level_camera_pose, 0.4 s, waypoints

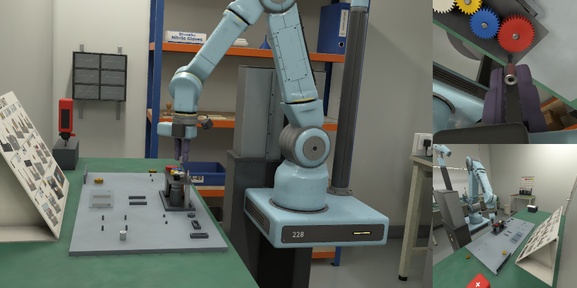R -72 264 1243, 0 100 -1, -89 0 46, 12. Base. Camera 383, 1 18 98, 100 -6 0
R482566561500600499411500546012 B500500500

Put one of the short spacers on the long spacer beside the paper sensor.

R482569561500600499411500546006
